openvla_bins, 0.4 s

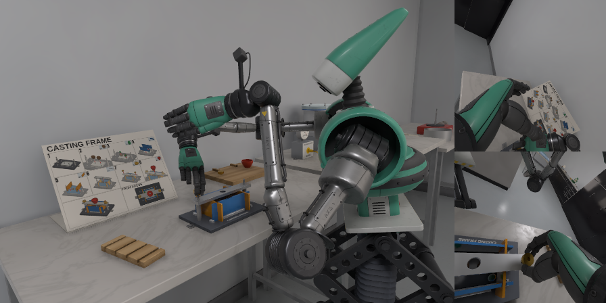R -94 121 1053, 4 98 22, 25 20 -95, 22, tips 15 28 125, 24 65 125, 7 65 125, -10 43 56, -22 42 51. L -97 -95 840, -44 6 90, 86 -27 44, 96, tips 15 12 123, 21 -106 124, 4 -106 125, -13 -107 122, -28 -104 102. Base. Camera 455, -4 -98 -21

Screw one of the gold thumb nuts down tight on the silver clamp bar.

126 128 127 128 128 128 19 128 128 128 128 128 128 128 128 128 128 128 128 128 128 128 128 128 128 128 128 128 255 128 128 128 128 128 128 128 128 128 128 128 128 128 128 128 128 128 128
